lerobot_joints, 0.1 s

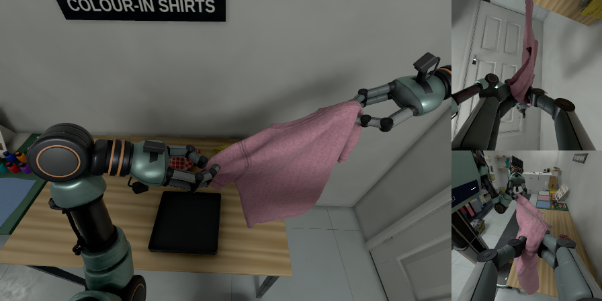R joints 39 43 92 119 -110 33, 469 -263 1417, -13 90 -42, 99 16 4, 0, tips 0 -3 141, 12 8 145, -12 6 144. L joints 15 -4 142 63 -113 -114, 384 30 1360, 21 -86 -47, 97 25 -1, 0, tips 0 2 141, 12 -6 145, -12 -6 145. Torso joints 945. Base. Head 0 49. Camera 132 -2 1703, 66 0 -75, 0 -100 0
{"right_j1.pos": 38.5, "right_j2.pos": 43.4, "right_j3.pos": 91.7, "right_j4.pos": 118.7, "right_j5.pos": -110.2, "right_j6.pos": 32.9, "right_grip.pos": 0, "right_thumb_x.pos": 0.0, "right_thumb_y.pos": -3.2, "right_thumb_z.pos": 141.1, "right_index_x.pos": 11.5, "right_index_y.pos": 7.5, "right_index_z.pos": 145.0, "right_middle_x.pos": -11.5, "right_middle_y.pos": 6.3, "right_middle_z.pos": 144.5, "left_j1.pos": 14.8, "left_j2.pos": -3.7, "left_j3.pos": 142.3, "left_j4.pos": 63.4, "left_j5.pos": -113.0, "left_j6.pos": -114.4, "left_grip.pos": 0, "left_thumb_x.pos": 0.0, "left_thumb_y.pos": 1.7, "left_thumb_z.pos": 141.3, "left_index_x.pos": 11.5, "left_index_y.pos": -5.8, "left_index_z.pos": 145.1, "left_middle_x.pos": -11.5, "left_middle_y.pos": -6.0, "left_middle_z.pos": 145.2, "t1.pos": 944.7, "forward.pos": 0.0, "left.pos": 0.0, "turn_left.pos": 0.0, "pan.pos": -0.1, "tilt.pos": 48.8}

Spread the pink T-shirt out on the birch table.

{"right_j1.pos": 38.7, "right_j2.pos": 43.2, "right_j3.pos": 91.6, "right_j4.pos": 118.5, "right_j5.pos": -110.4, "right_j6.pos": 32.9, "right_grip.pos": 0, "right_thumb_x.pos": 0.0, "right_thumb_y.pos": 13.6, "right_thumb_z.pos": 131.1, "right_index_x.pos": 11.5, "right_index_y.pos": -9.2, "right_index_z.pos": 136.6, "right_middle_x.pos": -11.5, "right_middle_y.pos": -7.7, "right_middle_z.pos": 137.0, "left_j1.pos": 14.8, "left_j2.pos": -3.4, "left_j3.pos": 142.1, "left_j4.pos": 63.7, "left_j5.pos": -112.7, "left_j6.pos": -114.3, "left_grip.pos": 0, "left_thumb_x.pos": 0.0, "left_thumb_y.pos": -15.0, "left_thumb_z.pos": 130.4, "left_index_x.pos": 11.5, "left_index_y.pos": 10.7, "left_index_z.pos": 136.4, "left_middle_x.pos": -11.5, "left_middle_y.pos": 10.7, "left_middle_z.pos": 136.1, "t1.pos": 944.7, "forward.pos": 1.1, "left.pos": 0.0, "turn_left.pos": 0.4, "pan.pos": -0.1, "tilt.pos": 48.8}
